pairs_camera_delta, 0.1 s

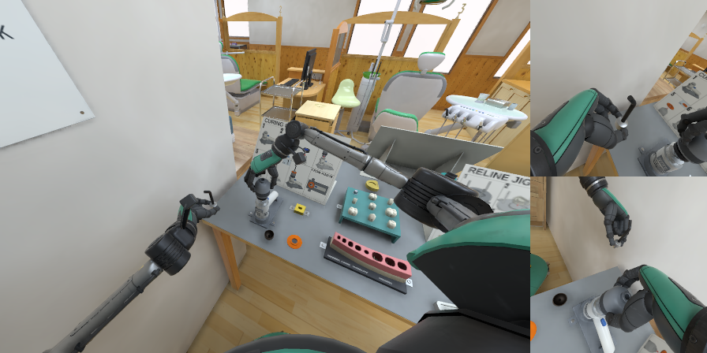R -9 35 608, 0 76 65, -99 8 -9, 45, tips 15 16 124, 23 76 125, 6 77 125, -10 43 56, -22 42 50. L -165 93 554, 50 1 87, 79 41 -46, 9, tips 15 -31 124, 15 -65 125, 7 -45 65, -10 -42 58, -22 -41 53. Base. Head -20 40. Camera 612, 0 -76 -65

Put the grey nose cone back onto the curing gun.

R: position x=-1 y=+1 z=+3 rotation rx=+0.3 ry=+0.0 rz=+0.1 grip=-15 thumb thumb_x=+1 thumb_y=+18 thumb_z=-3 index index_x=-1 index_y=-8 index_z=-1 middle middle_x=+0 middle_y=-9 middle_z=-2 ring ring_x=+0 ring_y=+0 ring_z=+0 little little_x=+0 little_y=+0 little_z=+0 | L: position x=+0 y=+0 z=+0 grip=-9 thumb thumb_x=+0 thumb_y=-6 thumb_z=-1 index index_x=+1 index_y=+6 index_z=-1 middle middle_x=+0 middle_y=+0 middle_z=+0 ring ring_x=+0 ring_y=+0 ring_z=+0 little little_x=+0 little_y=+0 little_z=+0 | base forward=+0 left=+0 turn_left=+0.0
